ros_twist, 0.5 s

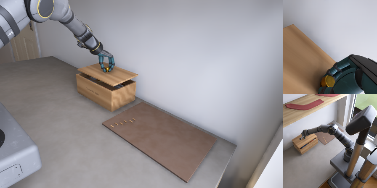R 631 205 155, 6 -4 -100, 98 -17 6, 12, tips 13 26 104, 18 53 106, 4 48 105. Base. Camera 80 -463 472, 70 55 -46, 65 -76 9

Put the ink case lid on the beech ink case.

twist: {linear: {x: -0.006, y: -0.003, z: -0.027}, angular: {x: -0.03, y: -0.03, z: 0.02}}
gripper: {position: 0.000}
thumb: {thumb_x: 0.000, thumb_y: 0.000, thumb_z: 0.000}
index: {index_x: 0.000, index_y: 0.000, index_z: 0.000}
middle: {middle_x: 0.000, middle_y: 0.000, middle_z: 0.000}
cmd_vel: {linear: {x: 0.000, y: 0.000}, angular: {z: 0.000}}
